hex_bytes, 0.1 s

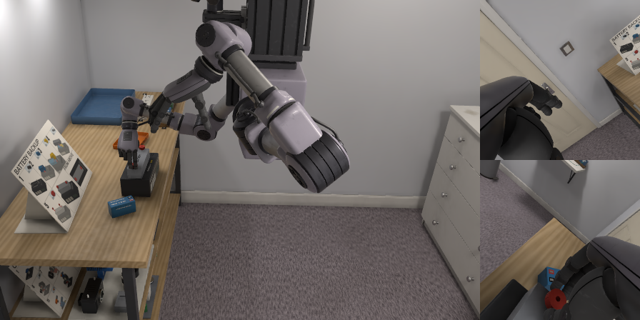R -389 947 1598, -1 100 0, 9 0 -100, 20, tips 15 29 124, 22 64 126, 5 62 125, -12 43 56, -28 40 51. L -115 456 955, 0 100 0, 100 0 1, 96, tips 15 12 123, 26 -105 124, 5 -106 125, -16 -106 122, -40 -102 103. Base. Camera 1099, 2 50 87, 100 -4 0

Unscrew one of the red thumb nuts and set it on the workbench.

8008008007FC7FD9BDC958027F1804800800800800800800800800800800800800800800800800800800000800800800800800800800800800800800800800800800800800800
